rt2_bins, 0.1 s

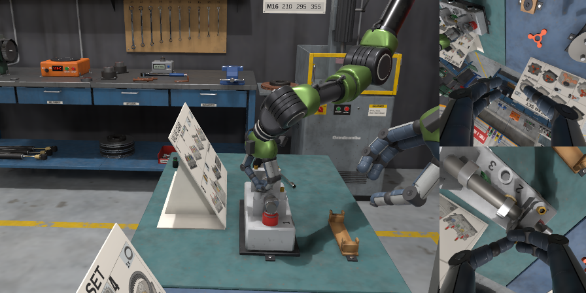R 544 134 149, 1 0 -100, -69 72 0, 0, tips 0 -7 129, 12 1 128, -12 11 131. L 409 573 357, 62 -33 -72, -1 91 -42, 36, tips 0 27 145, 12 -26 146, -12 -26 146. Base. Camera 602 1116 585, 4 -95 -32, -100 -5 1

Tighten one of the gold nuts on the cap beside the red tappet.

0 128 128 128 128 128 121 255 128 128 128 128 128 128 128 128 128 128 128 128 128 128 128 182 128 128 128 128 128 128 128 128 128 128 128 128
